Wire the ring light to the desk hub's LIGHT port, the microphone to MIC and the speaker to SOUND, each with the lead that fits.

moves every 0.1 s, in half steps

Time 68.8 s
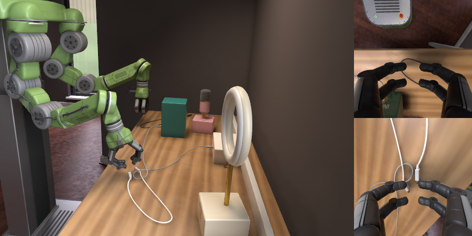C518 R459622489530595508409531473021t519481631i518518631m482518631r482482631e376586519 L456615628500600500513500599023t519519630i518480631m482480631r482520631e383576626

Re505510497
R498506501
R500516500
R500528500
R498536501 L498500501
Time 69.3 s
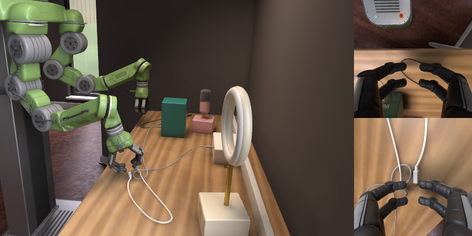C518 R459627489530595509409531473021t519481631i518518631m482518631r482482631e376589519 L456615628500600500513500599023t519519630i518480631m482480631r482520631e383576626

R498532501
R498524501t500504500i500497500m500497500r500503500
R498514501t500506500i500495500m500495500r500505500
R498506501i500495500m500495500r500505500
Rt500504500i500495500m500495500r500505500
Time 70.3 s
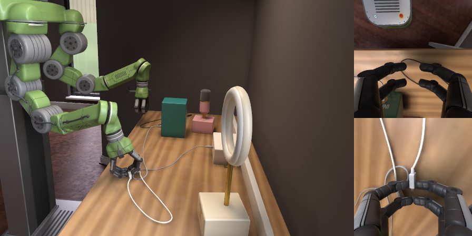C518 R459631489530595508409531473010t519486631i518512630m482508631r482492631e375591520 L456615628500600500513500599023t519519630i518480631m482480631r482520631e383576626

Rm500495500r500505500
Rm500495500r500506500
Rm500494499r500507499
Rt500508496i500490495m500488492r500512491
Rt500516491i500480487m500478482r500522481
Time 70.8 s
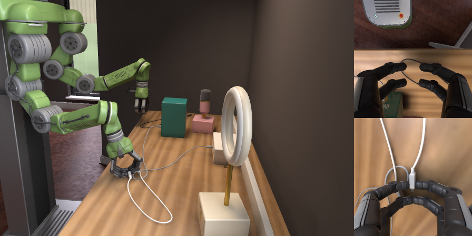C518 R459631489530595508409531473006t519489629i518510629m482505632r482495632e375591520 L456615628500600500513500599023t519519630i518480631m482480631r482520631e383576626

Rt500520487i500473479m500471473r500529472
Ri500474480m500472475r500528475
Rm500472476
R498504501
R498502501t500518488i500473479 L502496501t500504501i500497500m500497500r500503500
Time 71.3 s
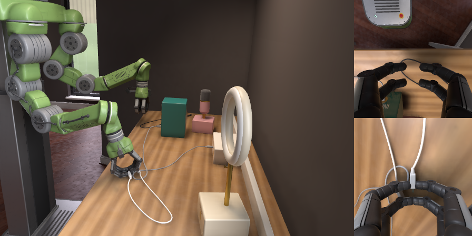C518 R459631489530595508409531473005t519490629i518511630m482505630r482495631e375591520 L456615628500600500513500599023t519519630i518480631m482480631r482520631e383576626

R498496501 L511490503499504498500
R499486502 L524480506501512498500t500503500
R501468504499496498500 L546466511503522495500e548486502
R505454511495488497500 L566452516502528493500
R513450526491476496500 L584440521504534493500
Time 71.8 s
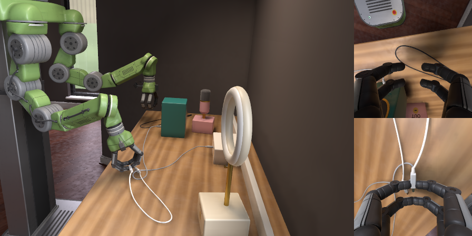C518 R460624491530595508411531467005t519491630i518511630m482505630r482495631e376589520 L469606631503600502531498595029t519523630i518477631m482477631r482523631e393572627

R520450538486462495500 L595432523506540492500
R529454554480446495500 L597428522506542492500
R534458566475436492500 L596430518506542490500
R535462571473432491500 L592436503508542490500
R539460568470432489500 L584444482510542489500
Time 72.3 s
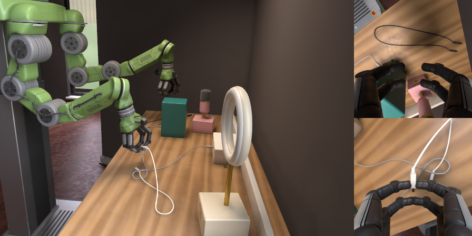C518 R469613507533594504445523420005t519491630i518511630m482505630r482495631e379585522 L495588634510599505565490576029t519523630i518477631m482477631r482523631e416557628

R547460560465436484500e512494507 L575456455510542489500e554460478
R557460551458442480500 L568466428510544491500e547468465
R566460540450448476500 L561476408512544491500e542478456
R574458530443454473500e516498521 L558482396512544491500
R575458526439458473500e514500521 L556482390513544493500
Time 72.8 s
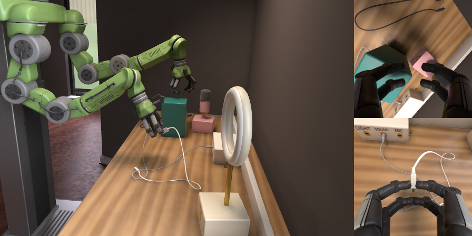C518 R488601519553583483494484401005t519491630i518511630m482505630r482495631e384583527 L514581613519598510588479542029t519523630i518477631m482477631r482523631e429548619

R575460526436464469500e508506523 L556480390513544493500
R567466526436476467500 L554484391513544493500
R557464528435486463500 L554482391513544493500
R547466531438496454500 L545482389514544492500
R540468533441502449500 L531480390514544492500
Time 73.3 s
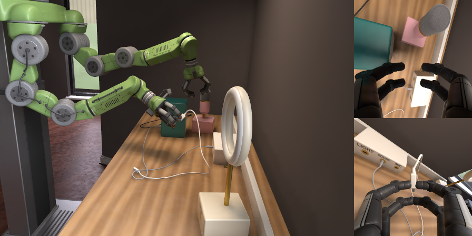C518 R505591526578542454493432427004t519491630i518511630m482505630r482495631e385587534 L528576584527595514596473501029t519523630i518477631m482477631r482523631e440536602

R534468535444504444500e497524511 L505478391515544494500e505478439
R529468534446506444500e498512509 L482476393517546494500e491496440
R525474533454506450500e509506510 L458476395517544495500e473504443
R522480527462504458500 L445476401518542497500
R518486520473504470500 L447478415518538497500
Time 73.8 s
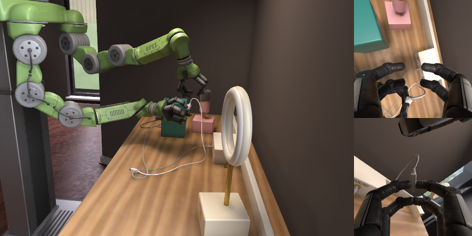C518 R513582534581484444458418461004t519491630i518511630m482505630r482495631e389591539 L521570556536592517587474458029t519523630i518477631m482477631r482523631e436532586

R509492510483502482500e520502507 L455482431514530498500e475502459
R503496503491500490500 L466486451510520499500e484504471
L478490471506512498500
hold
hold
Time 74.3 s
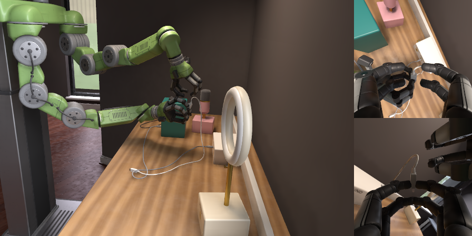C518 R514581534580476445452419466005t519491630i518511630m482505630r482495631e392592540 L515567546539590518580476445029t519523630i518477631m482477631r482523631e431533580

L499500502
L499500502500500500500
hold
L496498501
R496498501 L494498502
R496498499
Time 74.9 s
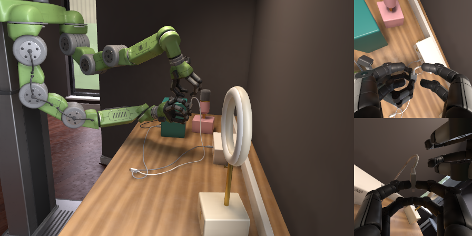C518 R514582534580476445452419466005t519491630i518511631m482505630r482495631e392592540 L515567546539590518580476445029t519523630i518477631m482477631r482523631e431533580

L497498503
hold
hold
L500508500
L501520498
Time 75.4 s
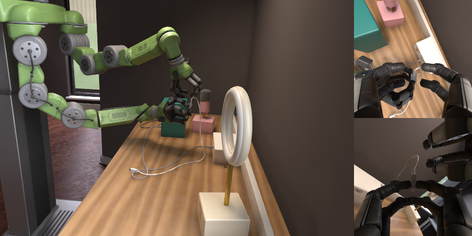C518 R514582534580476445452419466005t519491630i518511631m482505630r482495631e392592540 L515569546539590518580476445029t519523630i518477631m482477631r482523631e431533580

L505534495501498498500
L509540494t500496500i500503500m500503500r500497500
L509536496501498498500t500493500i500505500m500505500r500495500
L506526498t500494500i500505500m500505500r500495500
L502518501i500505500m500505500r500495500
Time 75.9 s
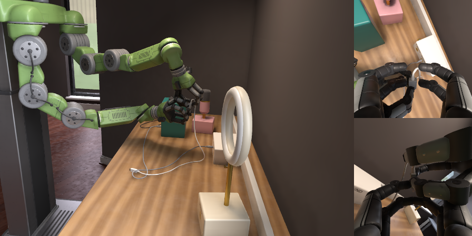C518 R514582534580476445452419466005t519491630i518511631m482505630r482495631e392592540 L518578544540590520580476446019t519517630i518481631m482481631r482518631e432537578

L499508502i500505500m500505500r500495500
Lt500499500i500505500m500505500r500495500
Lt500498500i500505500m500505500r500495500
Lt500497501i500505500m500500499r500500499
Lt500496500i500505499m500500499r500501499
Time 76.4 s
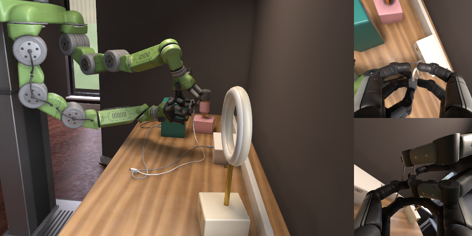C518 R514582534580476445452419466005t519491630i518511631m482505630r482495631e392592540 L518578545540590519580476446009t519514631i518488631m482484631r482515631e432538578

Lt500496500i500505500
Lt500496500i500505500
Lt500496500i500505500
Lt500496500i500505500
Lt500496500i500506500
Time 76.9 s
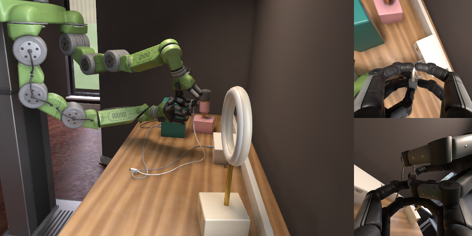C518 R514582534580476445452419466005t519491630i518511631m482505630r482495631e392592540 L518578545540590519580476446000t519510632i518493632m482484631r482516631e432538578

Lt500498499i500506499
Lt500497497i500507496m500506498r500494498
Lt500491493i500514489m500514493r500487493
Rt499514491i500477485m500477483r500523483 Lt500489492i500515488m500515492r500485492
Rt500505497i500491496m500491495r500509495
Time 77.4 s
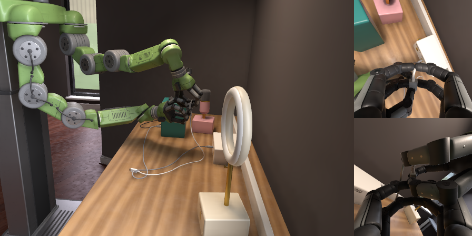C518 R514582534580476445452419466005t519491630i518511631m482505631r482495631e392592540 L518578545540590519580476446000t519509630i518495631m482487630r482515630e432538578

Rt500499500i500500501m500499500r500501500 Lt500489493i500517488m500516491r500484491
Rt500498500i500501500m500501500r500499500 Lt500491495i500514491m500513493r500487493
Rt500498500i500502500m500501500r500499500
Rt500498499i500502499m500502499r500499499
Rt500494500i500506499m500506499r500494499
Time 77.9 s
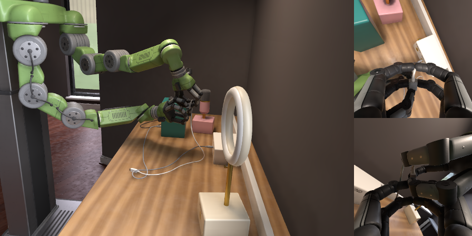C518 R514582534580476445452419466010t519488630i518514631m482507631r482493632e392592540 L518579545540590519580476446000t519509630i518495631m482487630r482514630e432538578

Rt500490501i500510499m500511499r500488499
Rt499493501
Rt499498500i500504500r500493500
Ri500499501
Ri500496501
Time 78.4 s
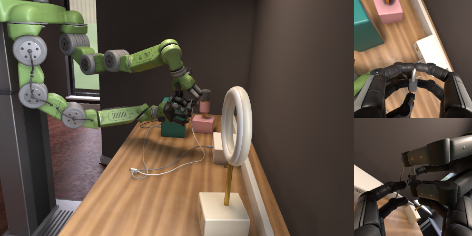C518 R514582534580476445452419466025t518481630i518522630m482518630r482482631e392592540 L518578545540590519580476446000t519509630i518495631m482487630r482514630e432538578

Rt500501500
Ri500498500
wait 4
R496500501 L499498502
R489506497 L500496506
R481512491 L501492510
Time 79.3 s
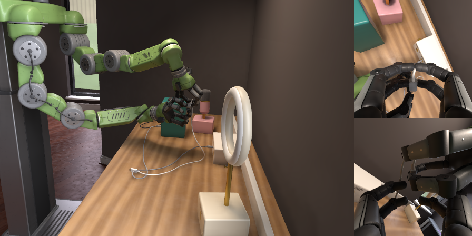C518 R512583533580476445452419466021t518482630i518519631m482518630r482482631e391592540 L518578545540590519580476446000t519509630i518495631m482487630r482514630e432538579

R467522484 L500490523498496499500
R453530479 L497492536494490500500
R448526466 L486502555487478499500
R449514449 L473514569481464497500
R459496430 L455536566474452496500t500490494i500515489m500514492r500485492
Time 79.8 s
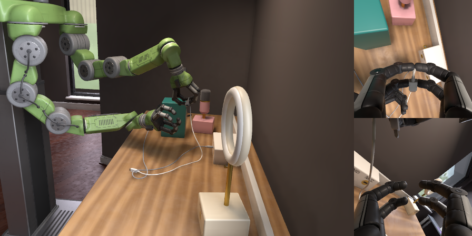C518 R500589523580477445453419465021t518482630i518519631m482518630r482482631e379596534 L515579558539591516589468467000t519509630i518495631m482487630r482514630e430546586

R471478414 L441554551470440497500t499488493i500518487m500517490r500483490
R480464402500502500500 L436564517468434498500t499486491i500521484m500519487r500480487
R485456396 L437564481469434500500t500485490i500523482m500522486r500478486
R489454393 L447556454473440501500t500484488i500525479m500524483r500476483
R489454395 L458544443478450502500t500482486i500527476m500526481r500474481
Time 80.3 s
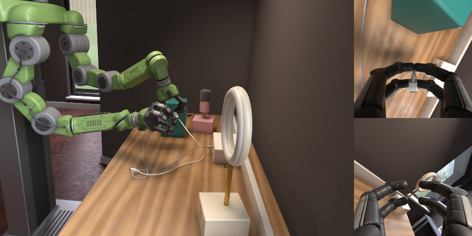C518 R497579498580477445453419466021t518482630i518519631m482518630r482482631e369595528 L500594557533594511591465524000t519508629i518496630m482487629r482514629e420565591

R490460407 L471528454484464500500t500482487
R490466424 L482516470490478501500i500527477r500474482
R491474449 L490506486494490502500t500484488i500525479m500524483r500476484
R494482470 Lt500488492i500521485m500520488r500481489
R496490486 Lt500491495i500516490m500514493r500486494
